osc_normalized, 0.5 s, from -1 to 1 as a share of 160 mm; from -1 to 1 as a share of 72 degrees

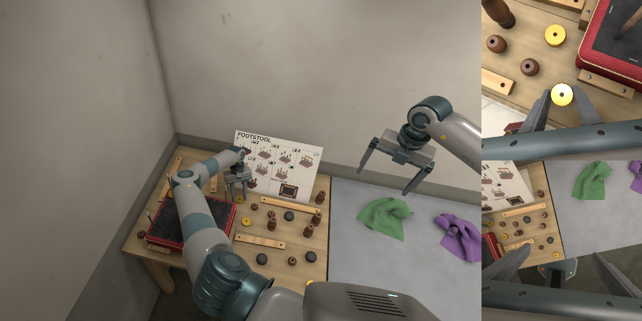R 603 31 516, 0 0 -100, 0 -100 0, 128. L 554 517 18, -21 -25 -94, -78 62 0, 46. Base. Camera -55 121 1176, 54 35 -76, 57 -82 3

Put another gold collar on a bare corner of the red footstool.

[0.000, 0.000, 0.000, 0.000, 0.000, 0.000, -1.00, -0.048, 0.016, 0.412, 0.000, 0.000, 0.000, 0.44, 0.000, 0.000, 0.000]
